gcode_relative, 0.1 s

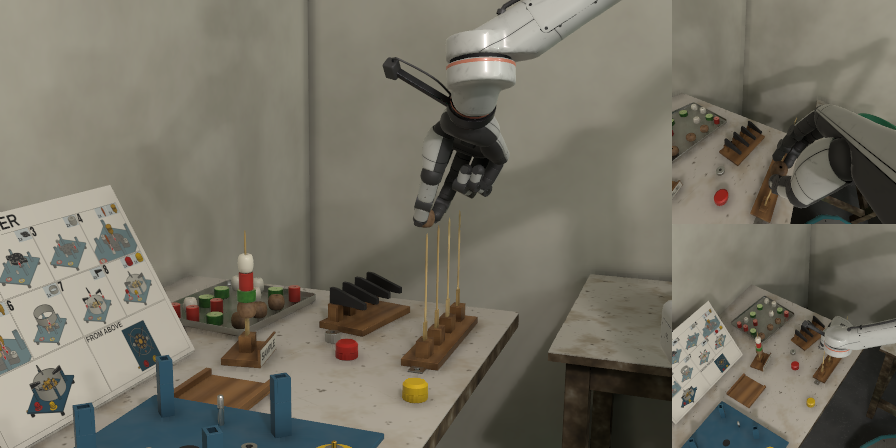R 519 -171 245, 33 -13 -93, -26 -96 5, 21, tips 22 45 177, 34 86 178, 9 87 178, -14 59 86, -31 57 78. Base. Camera 481 1211 522, 12 -97 -21, -99 -13 0

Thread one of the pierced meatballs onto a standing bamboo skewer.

G91 G1 X-0.6 Y-0.7 Z-2.1 A0.0 B0.0 C0.0 S6.0
